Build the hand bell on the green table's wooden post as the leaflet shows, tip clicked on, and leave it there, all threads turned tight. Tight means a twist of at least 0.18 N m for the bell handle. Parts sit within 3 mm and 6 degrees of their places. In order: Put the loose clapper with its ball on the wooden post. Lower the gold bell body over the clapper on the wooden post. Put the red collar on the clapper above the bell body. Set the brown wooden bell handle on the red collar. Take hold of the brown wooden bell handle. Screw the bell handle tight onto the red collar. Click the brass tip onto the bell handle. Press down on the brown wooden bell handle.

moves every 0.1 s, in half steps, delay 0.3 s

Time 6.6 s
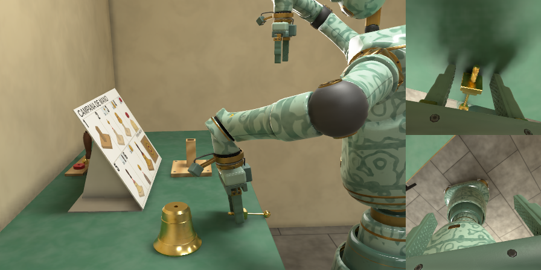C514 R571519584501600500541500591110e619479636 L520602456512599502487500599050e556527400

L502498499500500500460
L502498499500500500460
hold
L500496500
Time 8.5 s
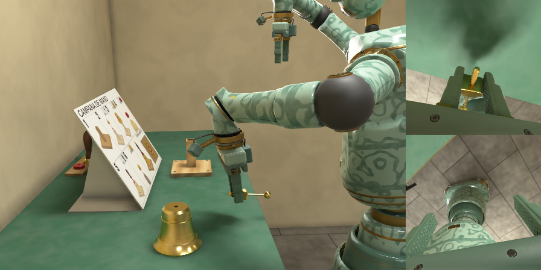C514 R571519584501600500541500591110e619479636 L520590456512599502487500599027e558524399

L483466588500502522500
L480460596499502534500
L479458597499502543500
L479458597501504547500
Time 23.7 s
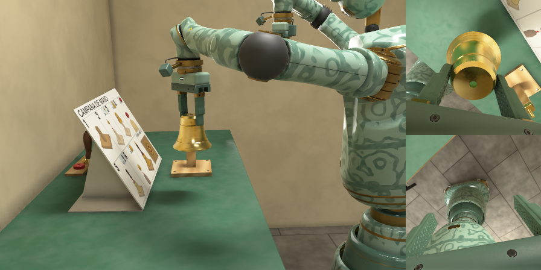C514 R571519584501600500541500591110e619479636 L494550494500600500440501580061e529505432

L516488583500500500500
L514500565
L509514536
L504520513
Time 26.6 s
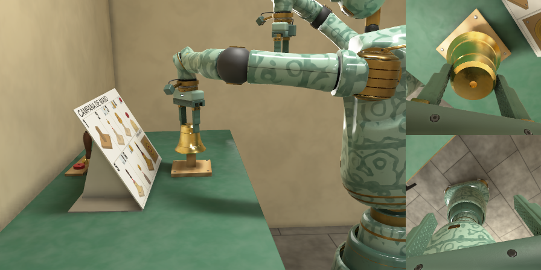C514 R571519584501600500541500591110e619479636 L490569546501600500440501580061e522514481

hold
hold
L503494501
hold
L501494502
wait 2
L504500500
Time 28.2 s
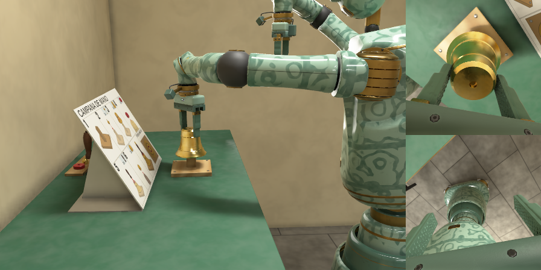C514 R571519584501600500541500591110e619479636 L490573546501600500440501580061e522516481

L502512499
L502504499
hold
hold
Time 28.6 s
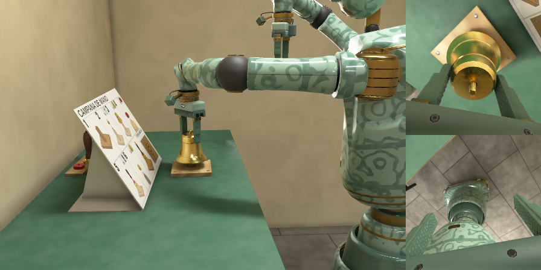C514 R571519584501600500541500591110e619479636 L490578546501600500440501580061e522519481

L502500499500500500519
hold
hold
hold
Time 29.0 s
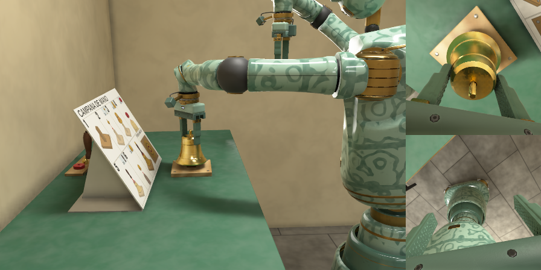C514 R571519584501600500541500591110e619479636 L490579546501600500440501580061e522519481

L502486499
L502462499
L502438499
L502422499
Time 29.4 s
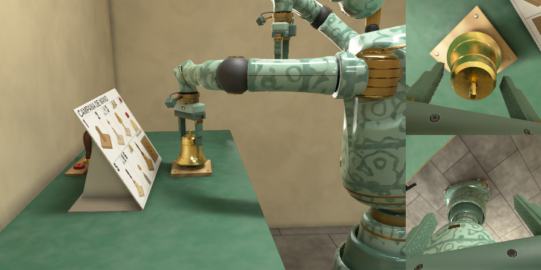C514 R571519584501600500541500591110e619479636 L490579546501600500440501580080e522520481

L515422490
L538436473e499450458
L557450457
L570454448
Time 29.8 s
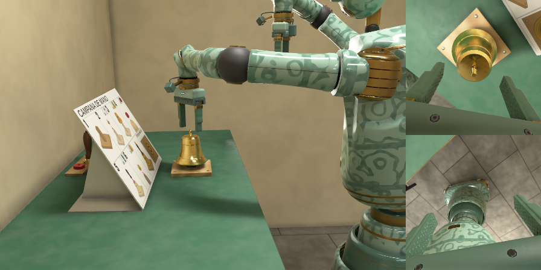C514 R571519584501600500541500591110e619479636 L491565546501600500440500580080e522513481

L567460450
L552470461
L532484475
L514494488
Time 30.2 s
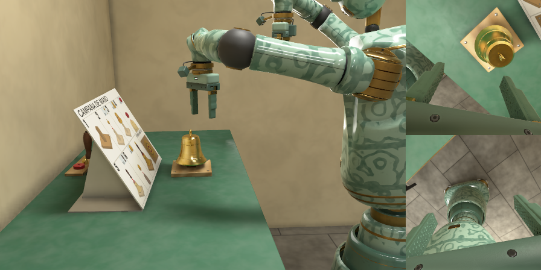C514 R571519584501600500541500591110e619479636 L503554537500600500440500580080e522504469

hold
hold
hold
hold
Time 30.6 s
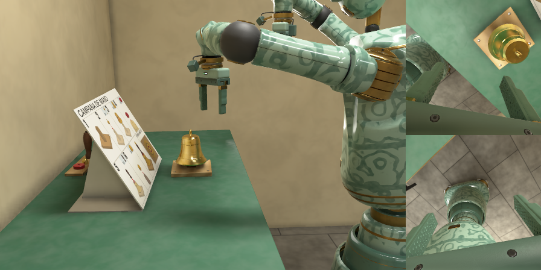C514 R571519584501600500541500591110e619479636 L508551533500600500440500580080e523500462

B500499502
B501496506
B502491513
B503487521
B504482529
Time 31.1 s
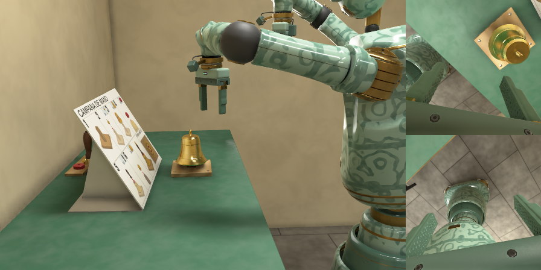C514 R571519584501600500541500591110e618479636 L508551532501600500440501580080e523500462

B506478535
B507474542
B508470548
B509466554
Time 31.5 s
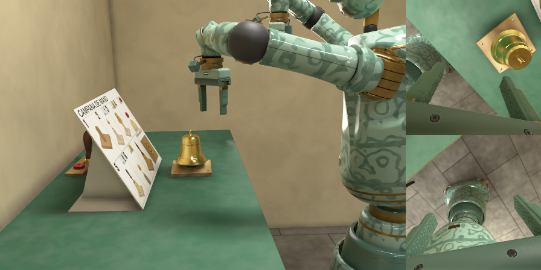C514 R567519585501600500534500594110e612479640 L508551529501600500435501576080e527500460

B510463559
B511460564
B512457569
B513454573
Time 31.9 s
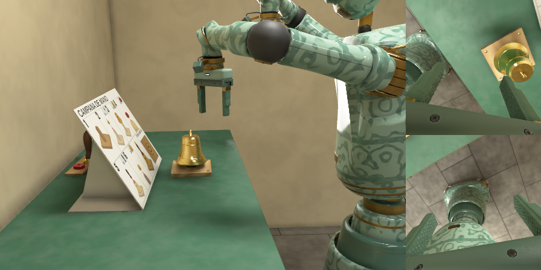C514 R559519587501600500520500598110e596479647 L509551523501600500424501565080e537500457

B513452577
B514451580
B515450582
L500500500 B516448583
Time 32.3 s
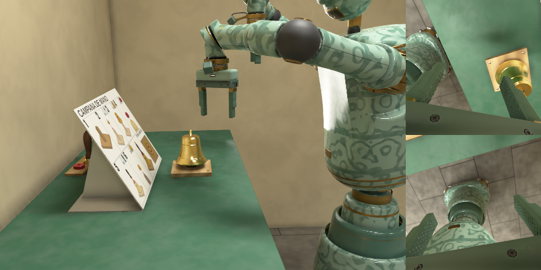C514 R547519587501600500499500600110e572479654 L512551514501600500412501548080e552500455

B516447584
B515447585
B515448585
B515448584
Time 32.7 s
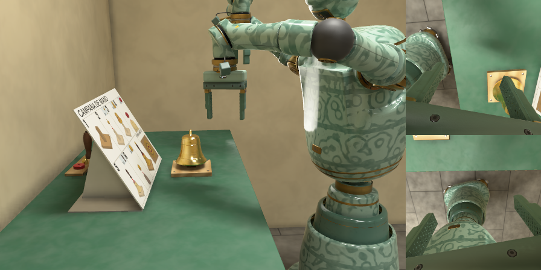C514 R533519583501600500474500597110e541479655 L517551504501600500403501525080e571500458

B515449582
B515450580
B514452577
B513454574
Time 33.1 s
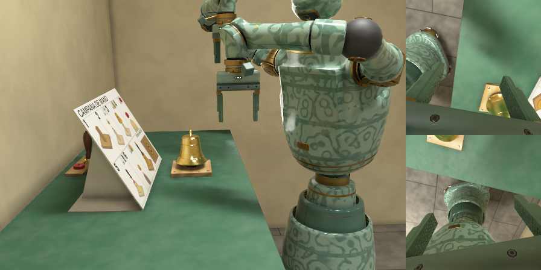C514 R521519577501600501451500587110e510479648 L525551496500600501400501499080e589500465

B512457570
B512459566
B511462561
B509465555
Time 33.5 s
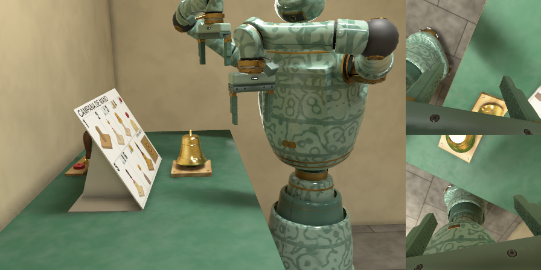C514 R511519569500600501432500574110e484479635 L533551491500600501403501477080e603500475

B508469549
B507473543
B506477537
B504482530
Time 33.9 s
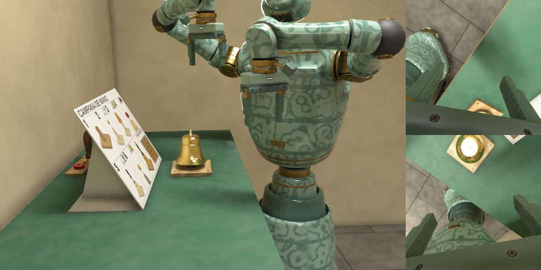C514 R505519560500600501420500561110e466479620 L541551488500600501408501460080e612500485

B503486523
B502490516
B501494508
hold
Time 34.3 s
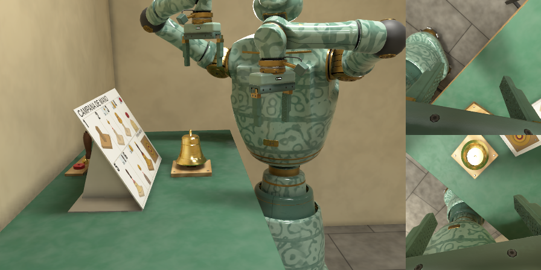C514 R502519555500600501415500552110e457479610 L545551487500600501413501451080e617500492

hold
hold
hold
hold
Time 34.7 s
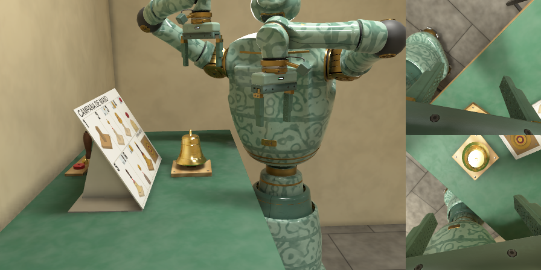C514 R501519554500600501413500550110e454479607 L546551487500600501414501449080e618500494

R475500494500502500500
R446500486500506500500
R419504480498516501500
R399506476496530500460
R389508479496544500460
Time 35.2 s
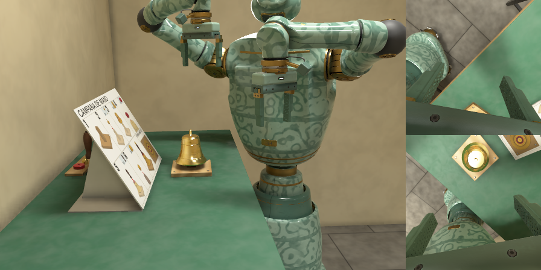C514 R500519554500600501414500551110e454479608 L546551487500600501414501449080e618500494

R387510484496558500465
R387508488496566500500
R386506491493572499500
R386506498493574499500
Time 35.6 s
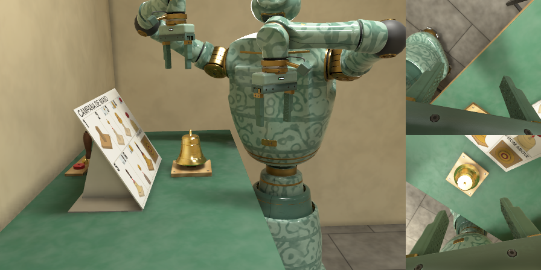C514 R480520549501600499426502567070e450482614 L546551487500600501414501449080e618500494

R386506504494574496500
R387504511494574496500
R388506517494574496500
R392508520493572495500
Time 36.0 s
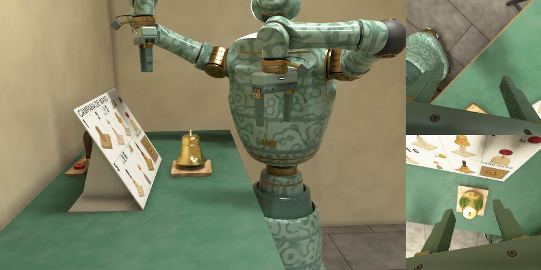C514 R455522547501600495469506595054e447487619 L546551487500600501414501449080e618500494

R395512522493570495500
R406520522495564494500
R419530517495558494500
R432538511495554494500
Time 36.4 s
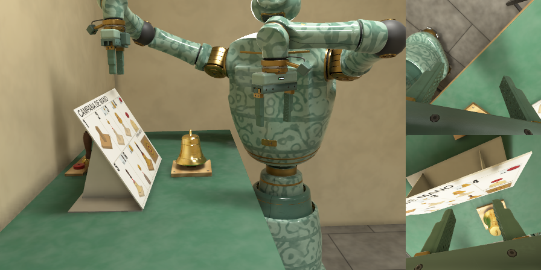C514 R432524549501599490522510597054e445491623 L546551487500600501414501449080e618500494

R441546507496552495500
R448556503495550494500
R453564501495552494500
R460574500496554491500
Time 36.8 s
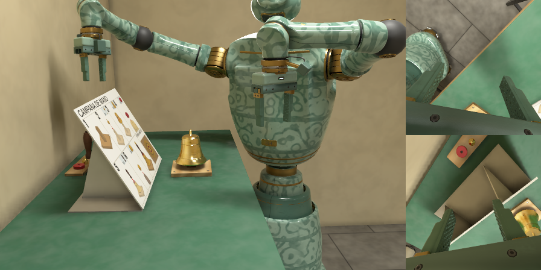C514 R414530553501599485562511578054e443496624 L546551487500600501414501449080e618500494

R466580499496556491500
R470590497493556490500
R474600497493554490500
R481606498496546491500
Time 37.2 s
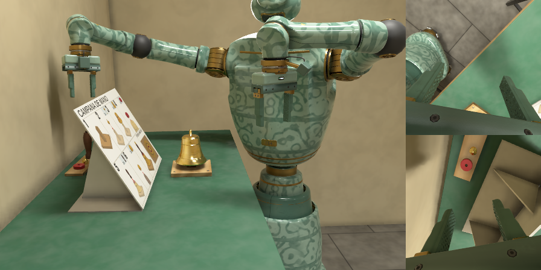C514 R403544553501598482587508548054e441504623 L546551487500600501414501449080e618500494

R486608498496534493500
R492606497498520496500
R495600498
R498578501498502501500
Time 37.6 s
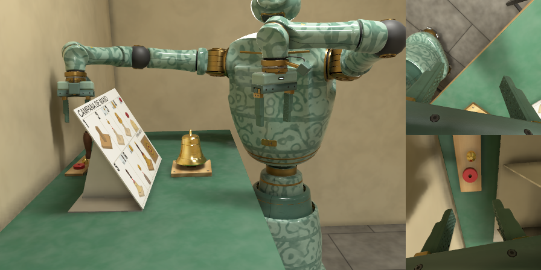C514 R397565552501598479599502511054e439514623 L546551487500600501414501449080e618500494

R501552502
R503524501
hold
hold
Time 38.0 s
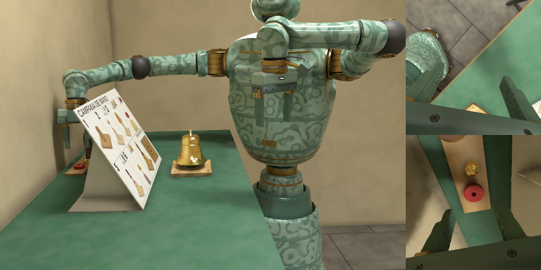C514 R396586552501598478600500501054e439523621 L546551487500600501414501449080e618500494

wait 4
R501496502
hold
hold
hold
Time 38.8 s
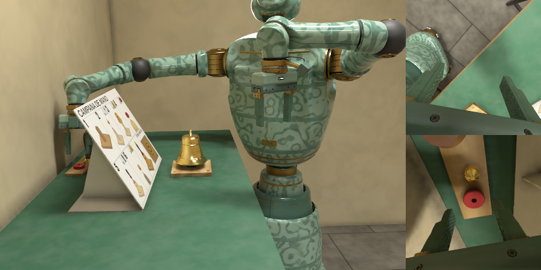C514 R396589552500597477600500501054e439525622 L546551487500600501414501449080e618500494

R501514493
R503530488
R503540488
R501542493
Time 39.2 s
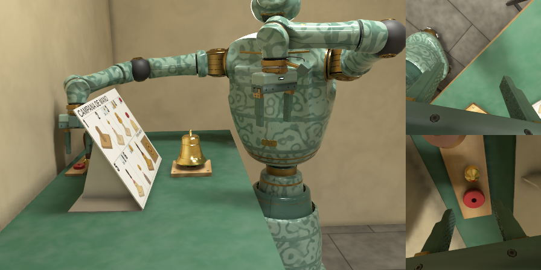C514 R396589552500597477600500501054e439525622 L546551487500600501414501449080e618500494

R501534497
R500522500
R501510502
hold
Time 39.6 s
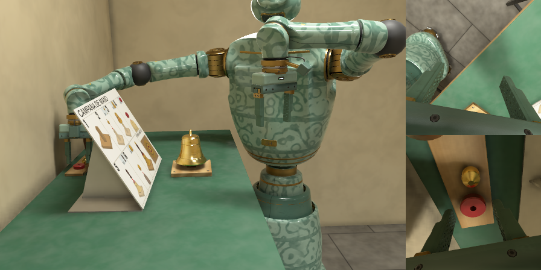C514 R396598549501597477600500501054e440528618 L546551487500600501414501449080e618500494

hold
hold
R501498502500500500460
R501498502500500500460
R500498500500500500460
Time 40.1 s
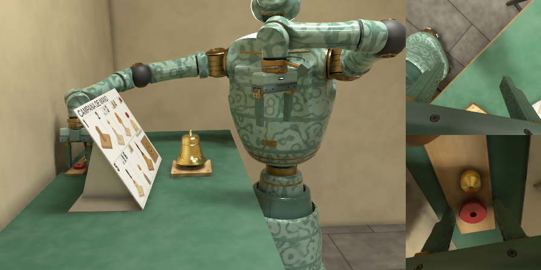C514 R397600549500597477600500501054e440530617 L546551487500600501414501449080e618500494

R500500500501500502490
R500488500500500500490
R501466502500500500490
R501452502
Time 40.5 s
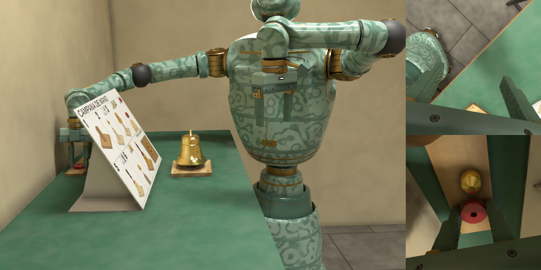C514 R396600549500597477600500501036e440530617 L546551487500600501414501449080e618500494

R503454501
R502466499
R500484500
hold
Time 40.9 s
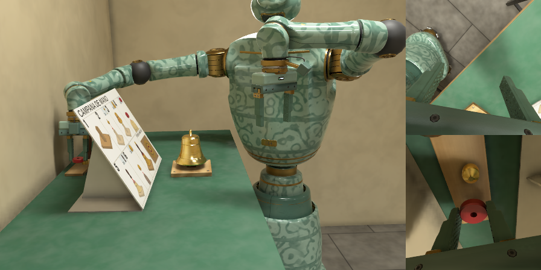C514 R396593550500597477600500501036e440527619 L546551487500600501414501449080e618500494

hold
hold
R503472501
R503442501
R505412502
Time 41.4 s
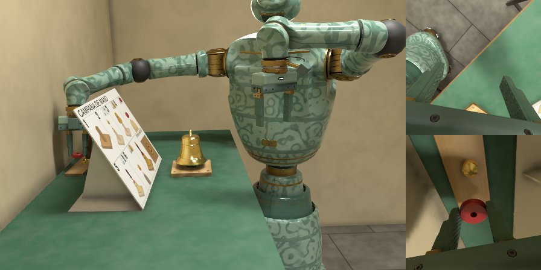C514 R396590549500597478600500501036e439525619 L546551487500600501414501449080e618500494

R511396504
R513388505
R519388506
R526390507502494499500
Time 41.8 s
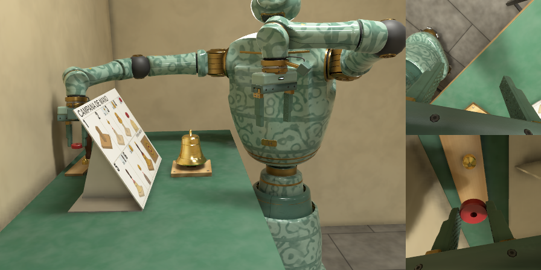C514 R397579550500597477600500501036e439521621 L546551487500600501414501449080e618500494

R534392510502486499500e505448511
R544396512502478499500
R552402515502472499500
R559412516504468498500
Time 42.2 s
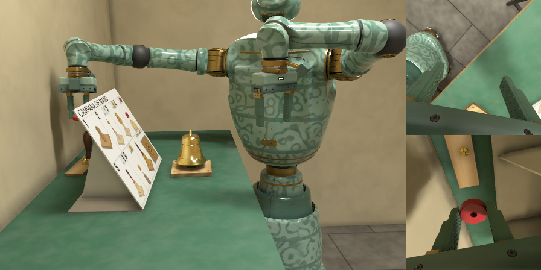C514 R401556551500597478600501503036e439511624 L546551487500600501414501449080e618500494

R567426514504468500500
R573446513503468501500
R579464510502470499500
R586486507501470497500
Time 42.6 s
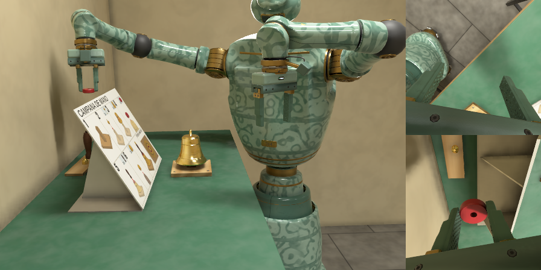C514 R411535554504598479598501522036e441501627 L546551487500600501414501449080e618500494

R593508503501468497500
R597528497501466497500
R601544493501464497500
R601556488499462498500
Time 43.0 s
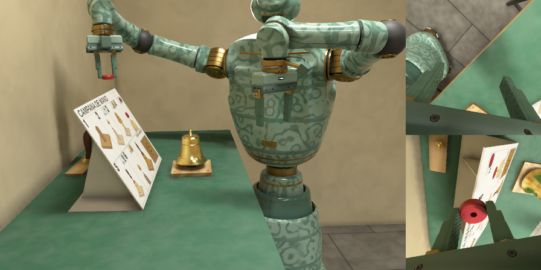C514 R427527556508598482590501543036e442498631 L546551487500600501414501449080e618500494

R598562486499462498500
R597562484498462496500
R599562483497462495500
R599562485498466496500
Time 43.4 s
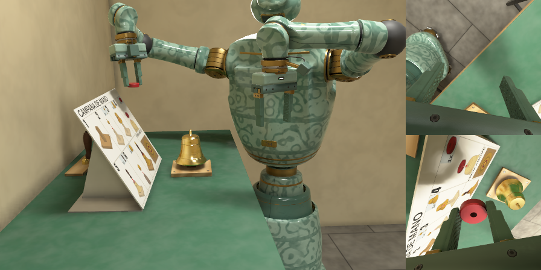C514 R448535555512598485576500564036e441502633 L546551487500600501414501449080e618500494

R598560486498472496500e499512465
R594554487498482496500
R581548489496490497500
R555540493
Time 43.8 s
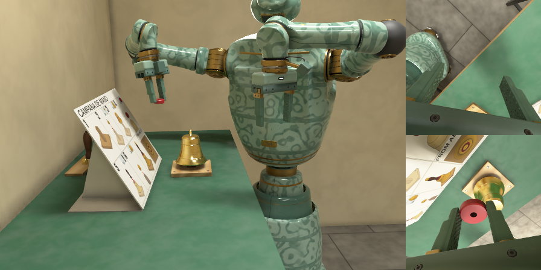C514 R468548552517598488557500582036e440506627 L546551487500600501414501449080e618500494

R528530498499498498500
R512518501
hold
R502500499
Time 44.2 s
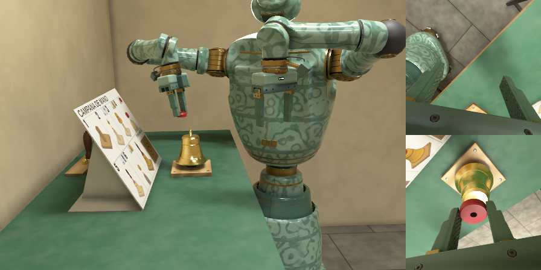C514 R484558550519598489549500587036e440509620 L546551487500600501414501449080e618500494

hold
hold
hold
R513508494
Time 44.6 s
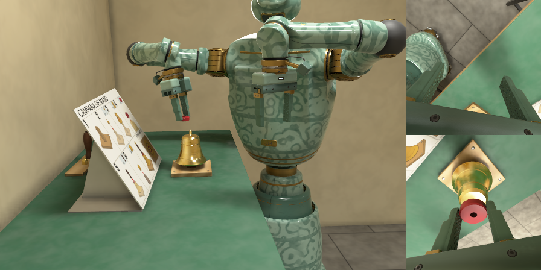C514 R486561550520597489549500587036e440510619 L546551487500600501414501449080e618500494

R522516487
R525522483502500499500
R523524484
R513522491
